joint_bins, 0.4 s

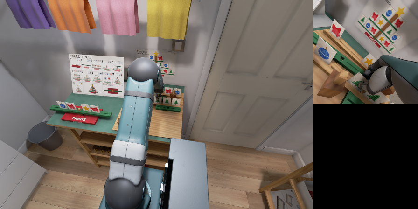R joints 90 48 93 1 0, 75 -642 918, 0 0 -100, 0 -100 0, 4, tips 15 36 124, 21 54 126, 4 55 126. Torso joints 699. Base. Head -80 47. Camera -46 94 1650, 12 -67 -73, -98 -17 0

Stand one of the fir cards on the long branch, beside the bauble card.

127 120 130 134 129 0 128 132 127 128 125 127 128 126 128 128 128 128 128 128 128
